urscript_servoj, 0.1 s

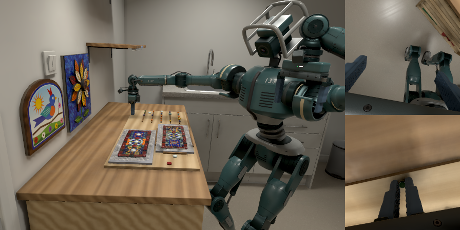R joints 68 71 -65 48 -98 88 7, 426 -661 27, 0 0 -100, -53 -85 0, 11. L joints 130 65 -91 113 -58 115 -125, 329 292 307, 0 0 -100, 0 -100 0, 110. Torso joints 336. Base. Camera 995 629 449, -54 -79 -29, -84 55 5
servoj([1.1926, 1.2399, -1.1367, 0.8305, -1.7129, 1.5425, 0.1246]) # right
rq_move(230) # right
servoj([2.2755, 1.1359, -1.5799, 1.9735, -1.0127, 2.0119, -2.1767]) # left
rq_move(0) # left
set_torso([0.336])
set_base([0.000, 0.000, 0.0000])

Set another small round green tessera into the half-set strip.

servoj([1.2174, 1.2466, -1.1319, 0.8444, -1.7246, 1.5716, 0.1317]) # right
rq_move(255) # right
